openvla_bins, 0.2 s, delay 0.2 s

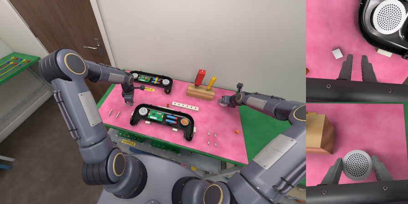R 503 -5 816, 10 4 99, 99 13 -10, 57. L -148 7 808, 0 61 79, 0 79 -61, 17. Base. Camera 716, 0 -61 -80

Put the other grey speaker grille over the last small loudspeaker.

101 145 111 127 114 107 107 120 126 134 127 141 145 39 128 128 128
